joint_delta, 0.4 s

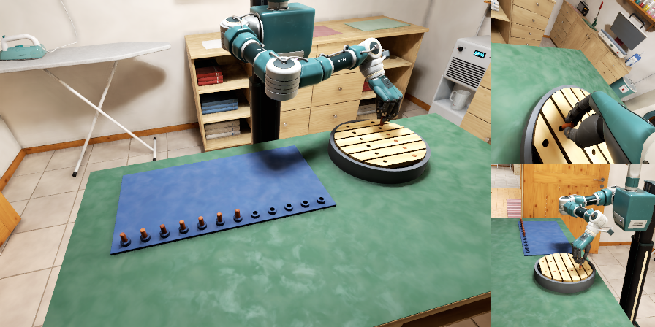R joints 81 -7 -89 101 45 -88 82, 400 268 107, 0 0 -100, 90 43 0, 5, tips 15 34 125, 24 54 126, 7 55 125, -10 41 61, -22 40 55. Torso joints 657. Base. Camera 1127 -379 586, -78 17 -61, 24 97 -4

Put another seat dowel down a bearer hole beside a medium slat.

R490500489500488506504495t499504498i500499499m500498499r500499501l500500500
